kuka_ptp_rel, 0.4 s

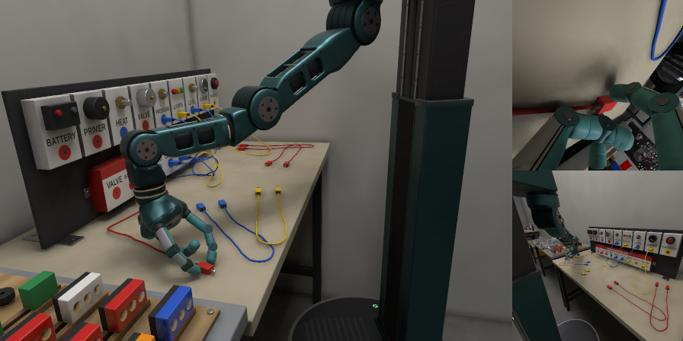R joints -34 54 34 5 -90 -113, 444 377 8, -59 38 -71, -60 38 71, 33, tips 0 27 114, 21 12 153, -20 12 152. Torso joints 604. Base. Camera 312 963 372, 3 -95 -30, -100 -1 -5

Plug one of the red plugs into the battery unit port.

GRIP(8.3)
SET_index({index_x -25.6, index_y -14.5, index_z -11.8})
SET_middle({middle_x 25.6, middle_y -14.4, middle_z -11.9})
